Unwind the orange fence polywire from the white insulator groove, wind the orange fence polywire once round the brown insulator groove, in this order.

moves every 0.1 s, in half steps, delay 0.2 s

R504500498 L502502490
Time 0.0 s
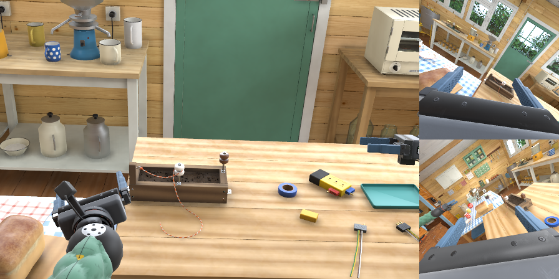C527 R606640523401507516517532593110e776678484 L448634454476507597593473525110e460621273

hold
L499504489501498497500
L495506491502498495500
L492510493502496490500
L489514497503494485500e490548519
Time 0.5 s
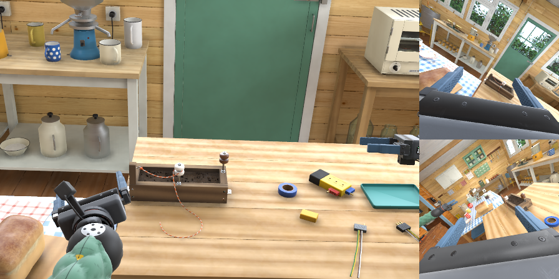C527 R606640523401507516517532593110e776678484 L448635454475507597592472526110e460622274

L486518499503494480500
L484520504504494478500
L484528508504492473500
L484532513504490469500
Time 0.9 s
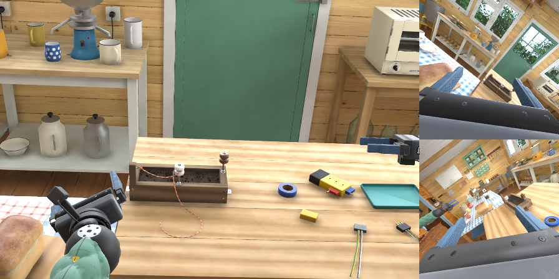C527 R606640523401507516517532593110e776678484 L445637455473509596588461528110e460625275

L483536516504490464500e484564542
L484540520504490461500e483562550
L488542524503490460500e483562552
L492550532502490456500e482568560
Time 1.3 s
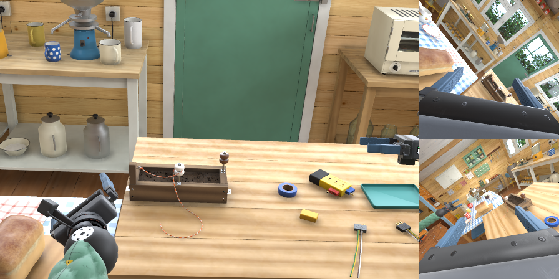C527 R606640523401507516517532593110e776678484 L441644459470513594574441532110e458635279

L495552537501490454500e480562565
L502554542500490450500e480560569
L509556547498490449500e480558577
L518556554498490449500e479554584
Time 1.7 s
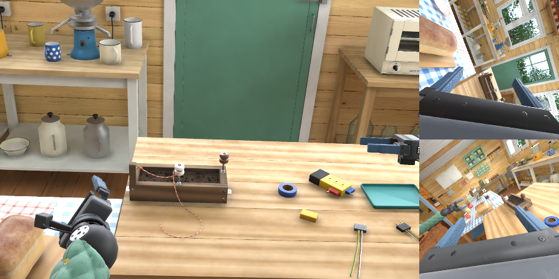C527 R606640523401507516517532593110e776678484 L439655467468522592549420535110e455643287

L525556559495490448500e478550586
L532556560493492449500e479540593
L540554562492492450500e480534594
L547554568489492449500e480532599
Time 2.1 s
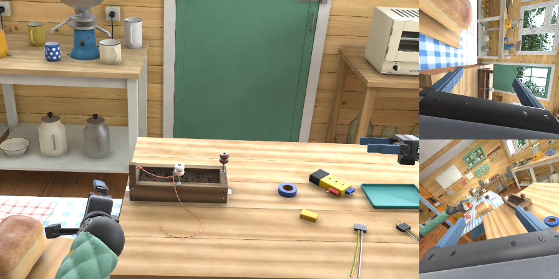C527 R606640523401507516517532593110e776678484 L442666479473535590514409539110e451652300

L548558565485492451500e483528604
L552562563481490451500e483518609
L556558558477490453500e485508608
L562554557474490455500e487502616
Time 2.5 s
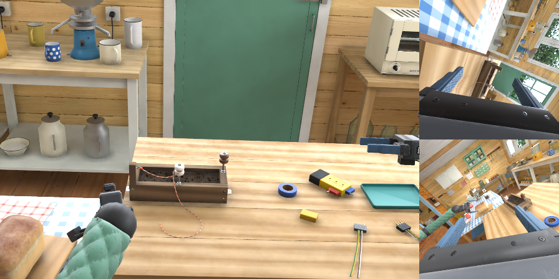C527 R606640523401507516517532593110e776678483 L451679493483550585480414547110e448657317

L565550554471490459500e490498612
L567546548471490463500e492492613
L568538543470490466500e495486609
L564532536471492470500e498480607
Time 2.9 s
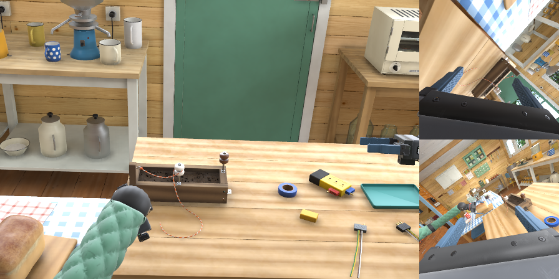C527 R606640523401507516517532593110e776678483 L464690505496568573451435558110e445657337

L564526531470492473500e501478604
L559522525470490478500e504474600
L556516520471490479500e506472596
L552510517471492484500e508470591
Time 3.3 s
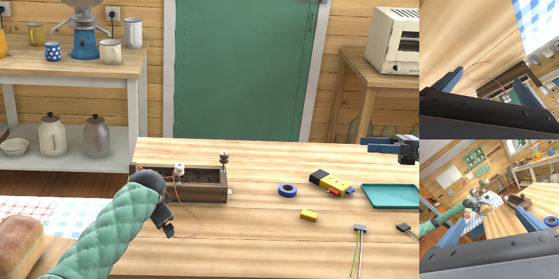C527 R606640523401507516517532593110e776678483 L477697513507582557436460565110e444651355

L545506512473492487500e509472581
L541504510474492489500e512472582
L535502506476492490500e512476569
L531500504480494492500e512474566
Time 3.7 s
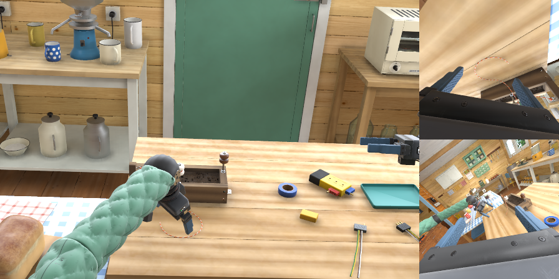C527 R606640523401507516517532593110e776678483 L488699517513590540428481567110e444644371

L526498502484494495500e512478557
L521496500485494497500e513482554
L515496499486496496500e512488544
L512496498489498497500e512496539
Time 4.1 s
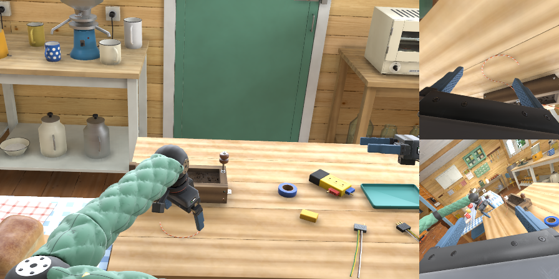C527 R606640523401507516517532593110e776678483 L494699518516595528424494565110e446637381

L509498500493498499500e511500533
L505500497496498500500e510500531
Le508504523
hold
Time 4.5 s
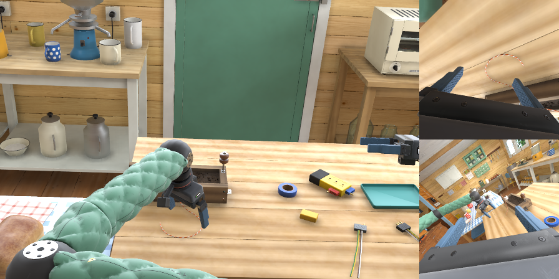C527 R606640523401507516517532593110e776678483 L496699518517596522423499564110e447634385

hold
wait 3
L500498496
hold
hold
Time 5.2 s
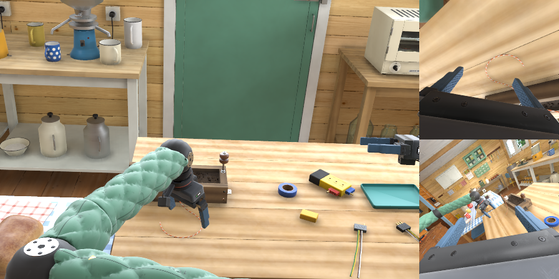C527 R606640523401507516517532593110e776678483 L496699518517596521423500563110e447633386

hold
L502512499500500500478
L505526502500500500460
L509544504500500500460
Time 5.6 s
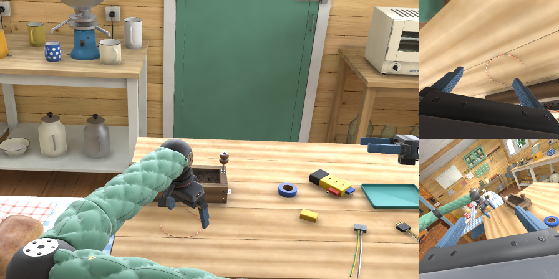C527 R606640523401507516517532593110e776678483 L496699518517596521423500563110e447633386

L511554508500500500460
L511560508500500500460
L511556508500500500460e516534530
L507548505e515528528
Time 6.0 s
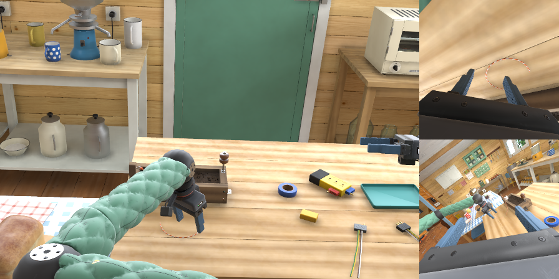C527 R606640523401507516517532593110e776678483 L498708520518596521423500564055e448637388

L507530505
L505518502
hold
L501506497502500499476
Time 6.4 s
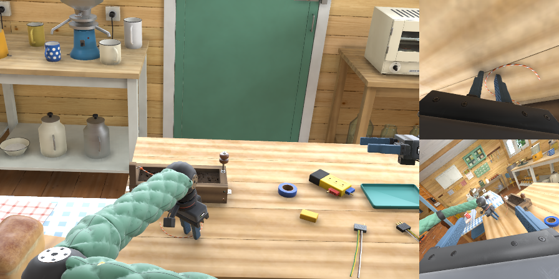C527 R606640523401507516517532593110e776678483 L500717521517596521423500563025e449641391

hold
hold
hold
L500496500
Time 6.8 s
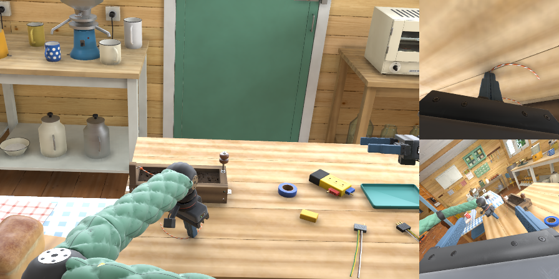C527 R606640523401507516517532593110e776678483 L500717521517596521423500563000e449641391

L500480500501500502500
L496454500501500506500
L493432499503498510500
L489420501505498513500e500458518
L483418502504498516500
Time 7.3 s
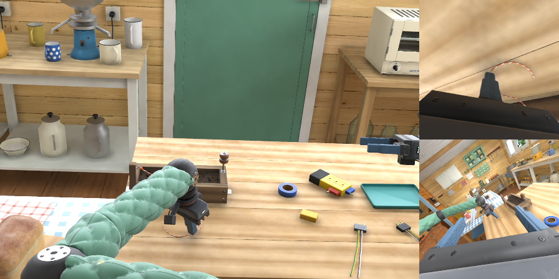C527 R606640523401507516517532593110e776678483 L499713522516596521423499563000e449640391

L478418505504498516500
L473422505502498512500
L480442504502498508500
L489470501
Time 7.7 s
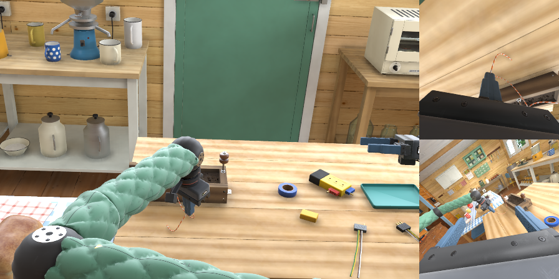C527 R606640523401507516517532593110e776679484 L496697523505597525422489562000e448629391

hold
hold
hold
hold
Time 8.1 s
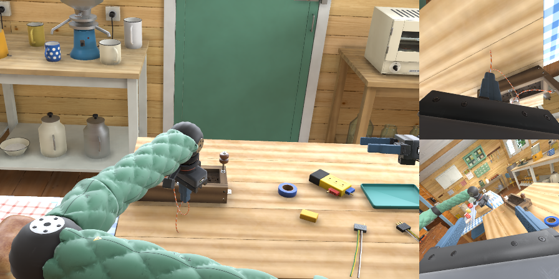C527 R606640523401507516517532593110e776679484 L494689524502597525422485561000e448626390

hold
hold
hold
hold
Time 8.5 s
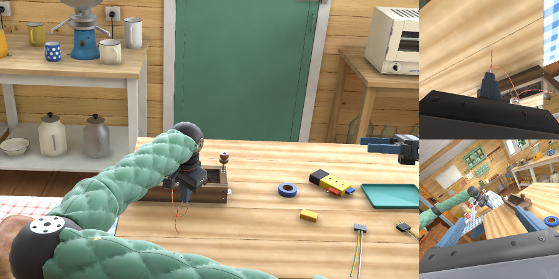C527 R606640523401507516517532593110e776679484 L494689524502597525422485561000e448626390

hold
hold
hold
hold
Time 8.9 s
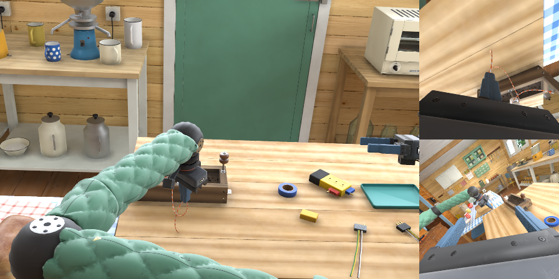C527 R606640523401507516517532593110e776679484 L494689524502597525422485561000e448626390

hold
hold
hold
hold
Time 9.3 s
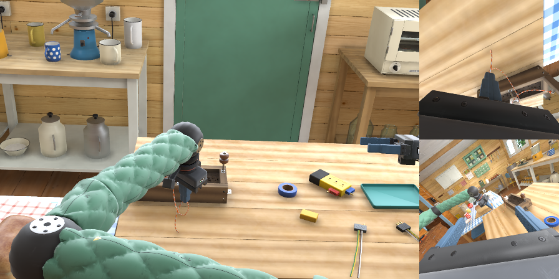C527 R606640523401507516517532593110e776679484 L494689524502597525422485561000e448626390

hold
hold
hold
hold
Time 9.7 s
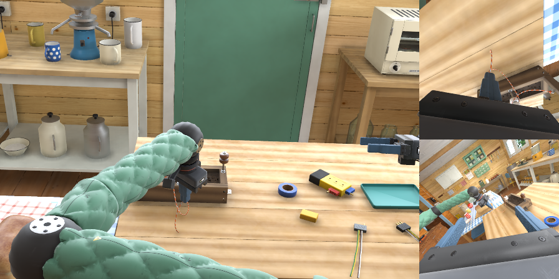C527 R606640523401507516517532593110e776679484 L494689524502597525422485561000e448626390

hold
hold
hold
hold
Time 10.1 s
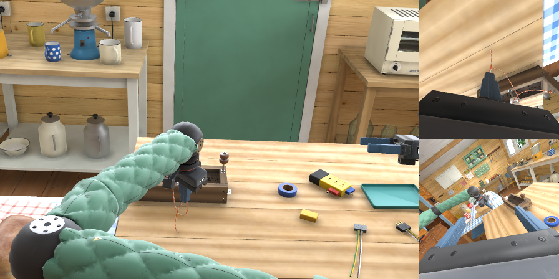C527 R606640523401507516517532593110e776679484 L494689524502597525422485561000e448626390

hold
hold
hold
hold
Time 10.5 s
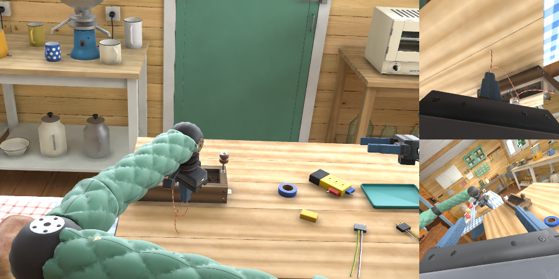C527 R606640523401507516517532593110e776679484 L494689524502597525422485561000e448626390

L497496495501502502500
L481480485500508504500
L459460474501516511500e494478485
L433436468502522521500
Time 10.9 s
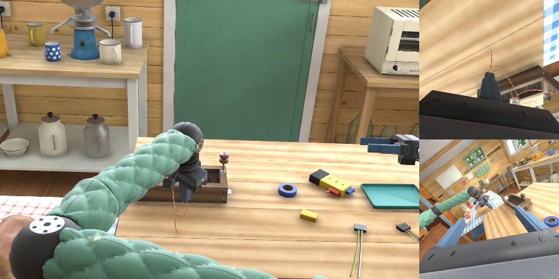C527 R606640523401507516517532593110e776679484 L493689523501597525423485562000e448626390

L414420471503528530500
L402410486500532534500
L404412506498534530500e504458507
L406412528497534524500e510456522
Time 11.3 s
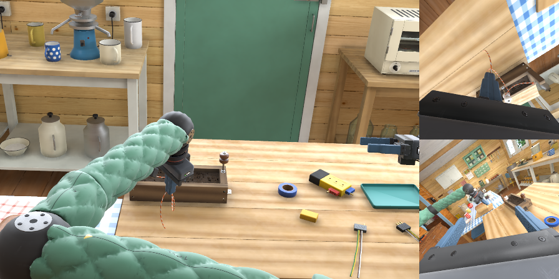C527 R606640523401507516517532593110e776679483 L481678518492596527435474572000e445618382

L409414542496532518500
L419418557495532516500
L428420570497534515500
R503498496 L440424582496534514500e536478592
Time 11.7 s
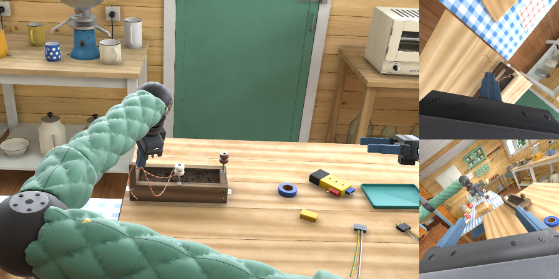C527 R606640523401507516517532593110e776679483 L462660523482594528460467585000e446608382

L450428593498534513500e544478604
L465434605499534514500e555482620
L478444612500532513500e565492631
L492448620500534513500e578494638
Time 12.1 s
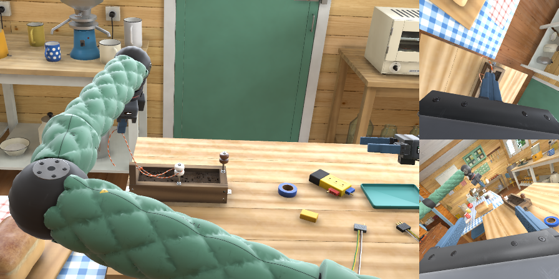C527 R606640523401507516517532593110e776678483 L448644540481593530485467593000e451601396

L505460620503534514500
L525468623504534516500
L541474619505534518500
L562474608504534516500
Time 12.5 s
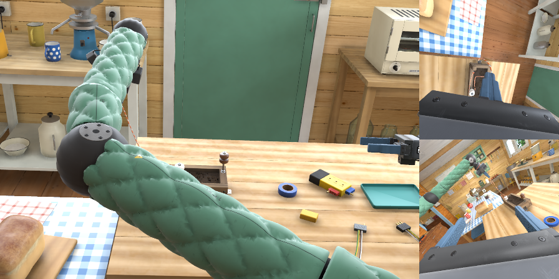C527 R606640523401507516517532593110e776678483 L445634564480592534510468594000e463597417

L581474597505534513500e608508617
L601474580502534512500e604504606
L612472565499534512500e602504593
R499498494 L619480550498532510500e592510583
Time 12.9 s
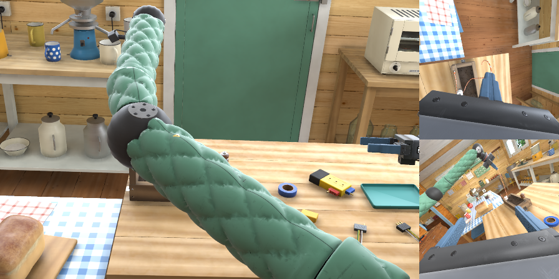C527 R606640523401507516517532593110e776678483 L456629587480589540536468588000e479596437

L623486543498532510500e588514576
L624496533498534508500e580514564
L629500524496534509500
L632504509496534509500
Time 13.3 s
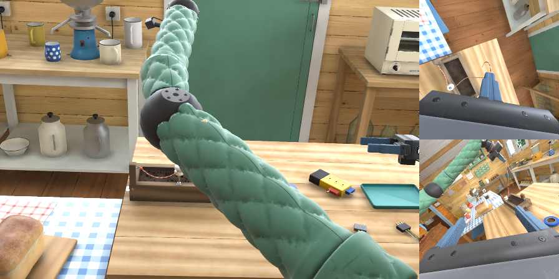C527 R606640523401507516517532593110e776679483 L480624600483588543558473577000e491593448

L630506492493534508500
L625506467490534507500e529516525
L617504447490532507500e513506511
L604498424490534507500e495500498
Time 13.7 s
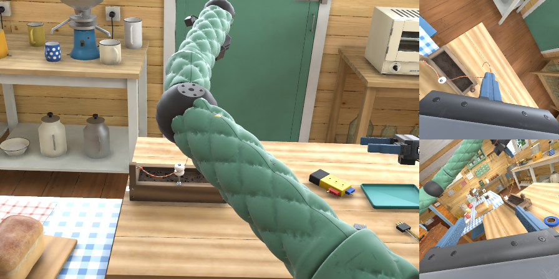C527 R606640523401507516517532593110e776679483 L507626603488589543576480561000e497593452

L595496406489534508500e484500488
L577494393489534508500e472502477
L560494384490534507500e462500468
L541490374491534509500
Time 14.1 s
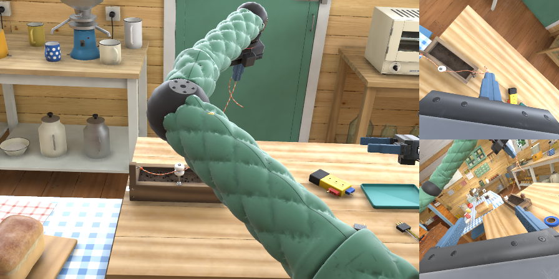C527 R606640523401507516517532593110e776679484 L529626589492592539590490543000e492589447

L530488369491532509500
L525480373491532509500
L529472394491532509500e474492468
L541472467494534510500e514494513
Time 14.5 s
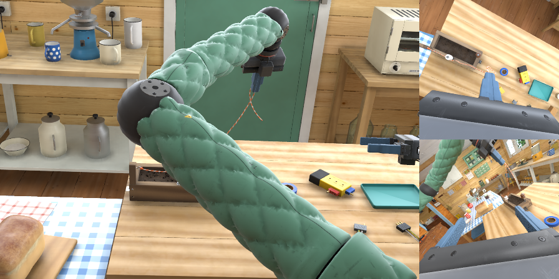C527 R606640523401507516517532593110e776679484 L539624565494593536598498520000e480586435

R504500498 L550478543498534510500e556502563
L543502602500534509500e578524590
L524522614503532510500e579534589
L524548605503528510500
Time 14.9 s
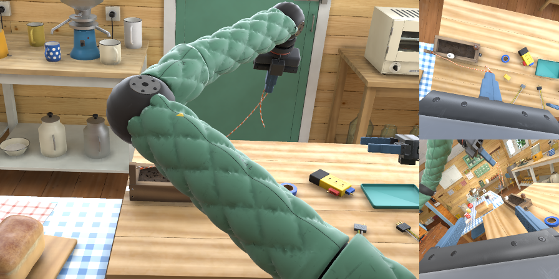C527 R606640522401507516517532593110e776678483 L548619557496594535600506496000e480582434

L536566580506522506500
R500496491 L549588553504514503500
L554602533504506500500e547572554
L552614522e540576545
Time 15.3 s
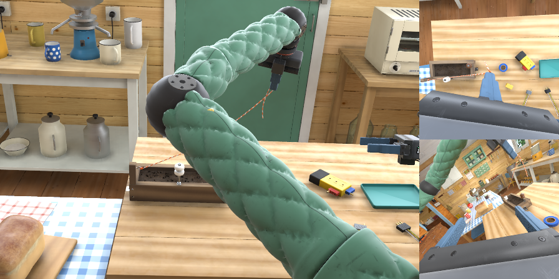C527 R606640523401507516517532593110e776679484 L554628579497593536597512477000e494588448

L549618515504500498500e539576543
L541618510501500497500e536578538
R500498496 L535618506501500497500e534580534
L530612505
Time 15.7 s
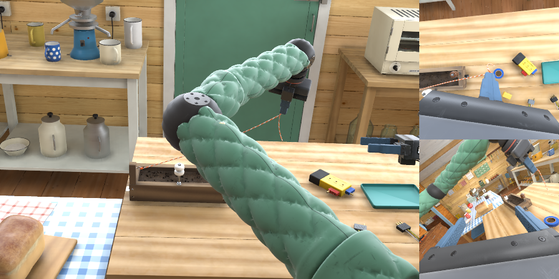C527 R606640523401507516517532593110e776679483 L565651585498593537596512474000e500600455

L523608501502500499500
L513592500
L510584497e523566517
L505564497e525550516
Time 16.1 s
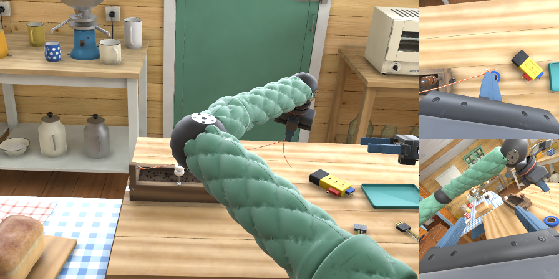C527 R606640523401507516517532593110e776679484 L572675587500593538596511474000e503612459

L505544497
L501520497
hold
hold
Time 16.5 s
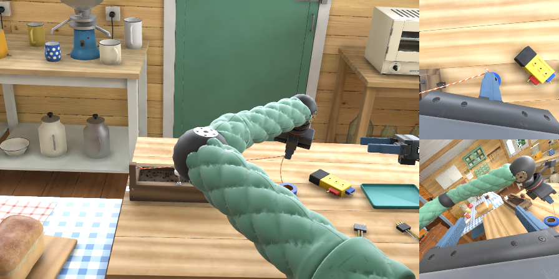C527 R606640523401507516517532593110e776679483 L573689588500593538596511474000e504620460

L501498497
hold
hold
hold
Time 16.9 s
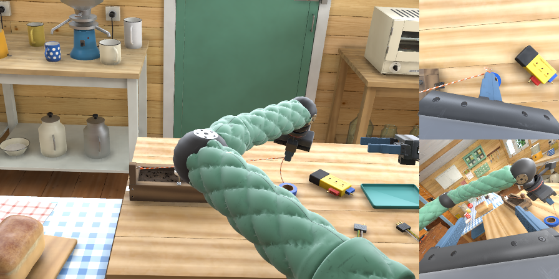C527 R606640523401507516517532593110e776679483 L573690587500593538596511474000e504620460

hold
hold
hold
hold
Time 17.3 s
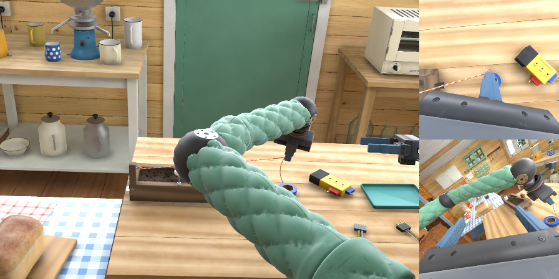C527 R606640523401507516517532593110e776679483 L573690588500593538596511474000e504620460

hold
hold
hold
hold
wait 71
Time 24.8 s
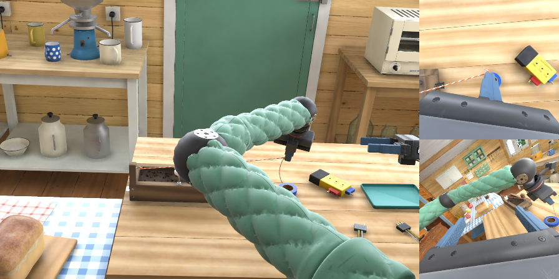C527 R606640523401507516517532593110e776679483 L573690588500593538596511474000e504620460

hold
hold
hold
hold
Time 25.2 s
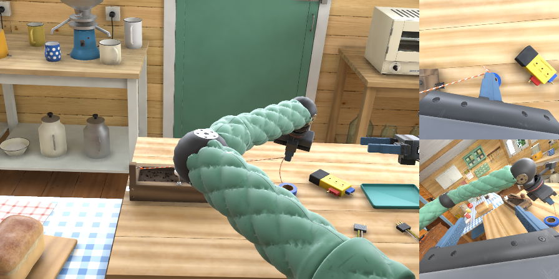C527 R606640523401507516517532593110e776679483 L573690588500593538596511474000e504620460

hold
hold
hold
hold
